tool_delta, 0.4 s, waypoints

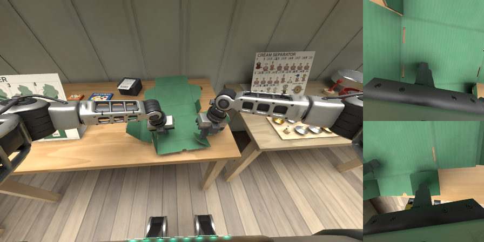R 93 455 311, -26 96 -4, 95 27 16, 0. L -76 491 365, 13 96 27, 99 -14 3, 0. Base. Head -2 48. Camera 508, 0 75 66, 100 0 0

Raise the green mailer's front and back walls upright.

R491495533486500500500 L498499503500499500500 B499500500 E495498
